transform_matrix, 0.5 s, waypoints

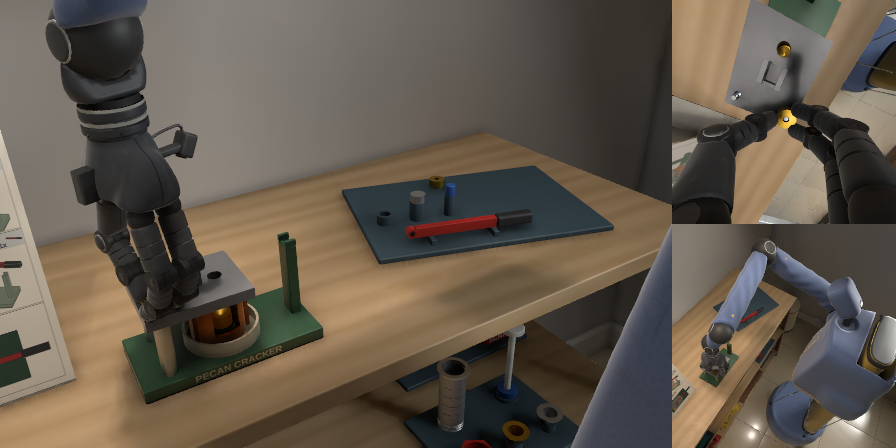R 510 391 123, 0 0 -100, -93 -37 0, 14, tips 0 -19 176, 15 18 177, -15 16 177. Camera -75 464 481, 79 -40 -46, -47 -88 -4
matrix: 0.369 -0.930 0.001 0.510 -0.930 -0.369 0.001 0.391 -0.001 -0.001 -1.000 0.123; gripper: 0.014; thumb: 0.000 -0.019 0.176; index: 0.015 0.018 0.177; middle: -0.015 0.016 0.177

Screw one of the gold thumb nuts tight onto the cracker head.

matrix: 0.362 -0.932 -0.002 0.509 -0.932 -0.362 0.002 0.391 -0.003 0.001 -1.000 0.126; gripper: 0.018; thumb: 0.000 -0.022 0.176; index: 0.015 0.021 0.177; middle: -0.015 0.019 0.177
